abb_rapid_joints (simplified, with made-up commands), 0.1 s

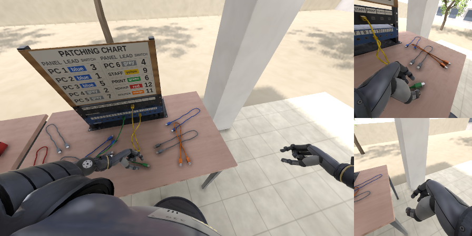R joints -12 41 25 118 73 -69 25, 448 -336 992, 9 64 -77, 99 -14 0, 17, tips 15 25 124, 15 69 126, 6 43 74, -10 40 66, -22 39 60. L joints -54 36 20 120 95 -37 -15, 268 278 844, 3 -69 -72, -100 -3 0, 18, tips 15 -24 124, 15 -70 125, 7 -43 74, -10 -40 66, -21 -39 59. Torso joints 753. Base. Head 18 50. Camera 123 24 1461, 61 20 -76, 31 -95 0
T_ROB_R: MoveAbsJ [-11.6,41.3,25.1,117.7,73.4,-69.1,24.8], v10, fine, tool0;
T_ROB_R: g_MoveTo 16.6;
T_ROB_R: Set_thumb [14.9,24.6,124.3];
T_ROB_R: Set_index [15.4,68.8,125.7];
T_ROB_R: Set_middle [6.3,43.5,74.3];
T_ROB_R: Set_ring [-9.9,40.4,66.1];
T_ROB_R: Set_little [-21.6,39.3,59.8];
T_ROB_L: MoveAbsJ [-54.1,36.1,20.3,120.5,95.0,-37.1,-14.8], v10, fine, tool0;
T_ROB_L: g_MoveTo 17.7;
T_ROB_L: Set_thumb [15.1,-23.8,124.2];
T_ROB_L: Set_index [14.9,-69.6,125.4];
T_ROB_L: Set_middle [6.7,-43.4,74.2];
T_ROB_L: Set_ring [-9.6,-40.2,66.1];
T_ROB_L: Set_little [-21.1,-39.3,59.0];
Set_torso [753.4];
Set_base [0.0,0.0,0.0];
Set_head [18.2,49.8];

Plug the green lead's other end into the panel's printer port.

T_ROB_R: Set_thumb [14.7,24.5,124.3];
T_ROB_R: Set_index [15.3,69.2,125.7];
T_ROB_R: Set_middle [6.2,43.5,74.3];
T_ROB_R: Set_little [-21.4,39.3,59.9];
T_ROB_L: MoveAbsJ [-52.3,35.9,17.9,119.5,93.3,-36.2,-14.3], v100, fine, tool0;
T_ROB_L: g_MoveTo 17.4;
T_ROB_L: Set_thumb [15.2,-23.4,124.5];
T_ROB_L: Set_index [14.6,-69.4,125.2];
T_ROB_L: Set_middle [6.6,-43.6,74.3];
T_ROB_L: Set_little [-21.6,-39.5,58.7];
